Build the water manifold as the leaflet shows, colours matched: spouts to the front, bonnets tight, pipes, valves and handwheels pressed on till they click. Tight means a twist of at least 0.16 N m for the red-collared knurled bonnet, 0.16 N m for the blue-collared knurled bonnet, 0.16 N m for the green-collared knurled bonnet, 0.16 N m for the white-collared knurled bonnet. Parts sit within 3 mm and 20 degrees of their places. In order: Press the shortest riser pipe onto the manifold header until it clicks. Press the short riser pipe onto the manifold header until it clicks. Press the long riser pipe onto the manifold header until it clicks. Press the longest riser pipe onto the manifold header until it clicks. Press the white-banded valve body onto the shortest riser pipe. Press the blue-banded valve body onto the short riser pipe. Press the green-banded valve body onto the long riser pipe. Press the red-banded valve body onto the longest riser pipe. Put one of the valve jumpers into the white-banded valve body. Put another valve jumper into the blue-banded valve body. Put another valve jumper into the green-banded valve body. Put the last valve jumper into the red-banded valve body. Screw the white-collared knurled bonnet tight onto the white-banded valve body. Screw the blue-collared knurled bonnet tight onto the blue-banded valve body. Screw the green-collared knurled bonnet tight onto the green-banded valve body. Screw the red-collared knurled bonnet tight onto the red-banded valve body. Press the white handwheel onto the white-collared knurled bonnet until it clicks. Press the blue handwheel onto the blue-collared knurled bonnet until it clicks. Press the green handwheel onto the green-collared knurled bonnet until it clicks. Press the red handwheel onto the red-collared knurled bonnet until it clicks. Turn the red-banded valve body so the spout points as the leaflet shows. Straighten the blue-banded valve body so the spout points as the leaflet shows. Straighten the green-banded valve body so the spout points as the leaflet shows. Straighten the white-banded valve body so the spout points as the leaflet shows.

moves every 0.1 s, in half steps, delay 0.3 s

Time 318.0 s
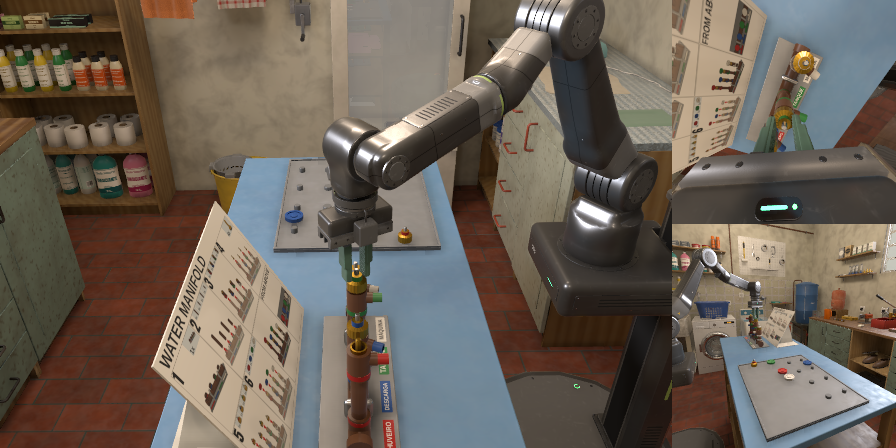C531 R505645447500600500585500553022e584552480

R502498501500390500500
R503498503500390500500
R503498503500390500500
R501498503500390500500
R501498503500390500500
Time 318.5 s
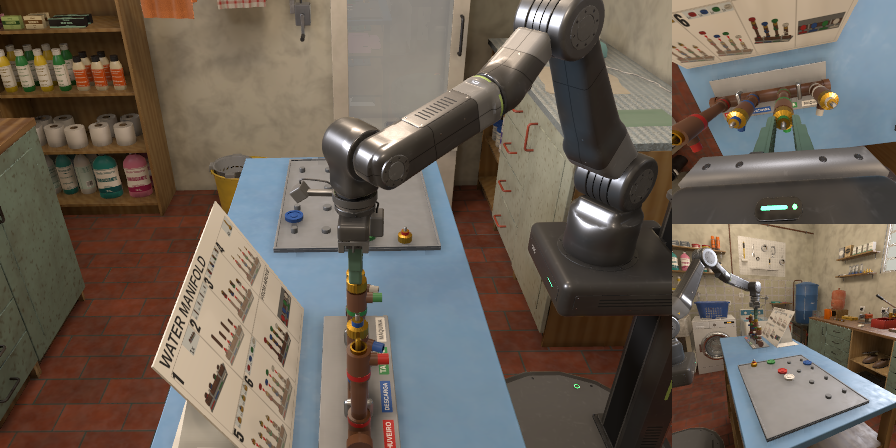C531 R505645447500600500499500600022e584552480

R502500501500388500500
R504498502500390500500
R503498503500390500500
R503498503500390500500
R501498503500390500500
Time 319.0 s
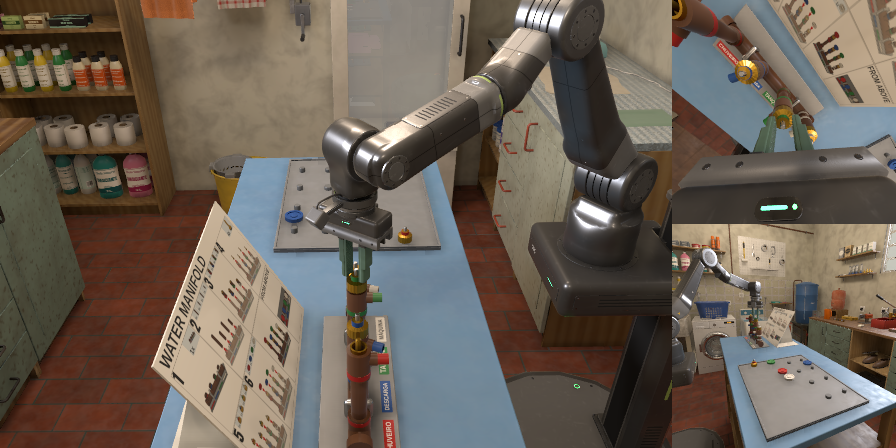C531 R505646447500600500413500550022e584552480

R502498501500390500500
R502498501500390500500
R501498503498390499500
R501498503498390499500
R501500503499396502500
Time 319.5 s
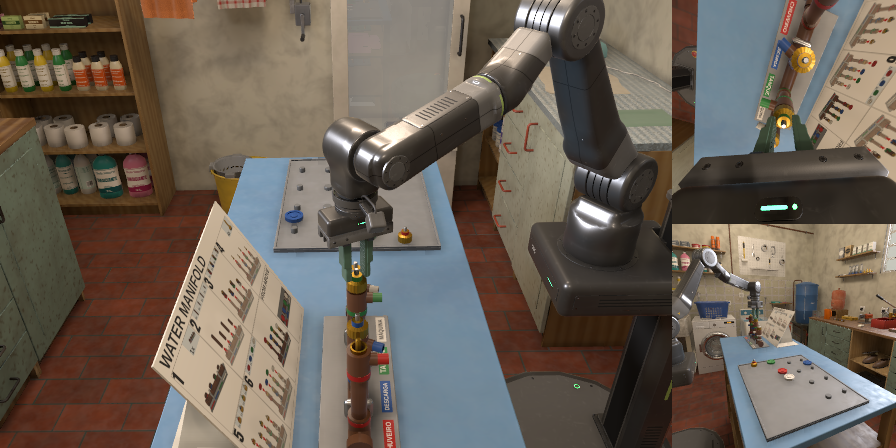C531 R505645447500600501408500461022e584552480

R504506502499434502500
R504510502
R501512503
R501512503500508500500
R502514501500546500500
